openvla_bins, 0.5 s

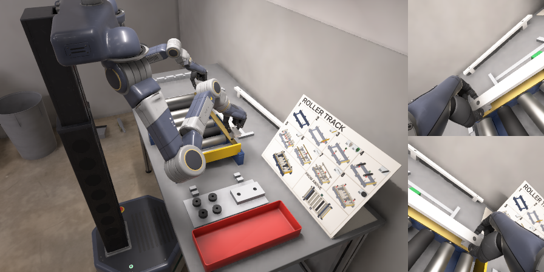R 119 -28 1127, 1 79 62, 93 -23 28, 9, tips 15 30 124, 15 63 125, 6 45 62, -10 43 55, -22 42 51. L -23 -252 1416, 1 79 61, -93 23 -28, 10, tips 15 -29 124, 15 -62 125, 6 -45 62, -10 -43 56, -22 -42 51. Base. Camera 794, -1 -79 -61

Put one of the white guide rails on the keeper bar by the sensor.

128 136 134 128 128 128 0 128 128 128 128 128 128 128 128 128 128 128 128 128 128 128 128 135 134 128 128 128 0 128 128 128 128 128 128 128 128 128 128 128 128 128 128 128 128 128 128
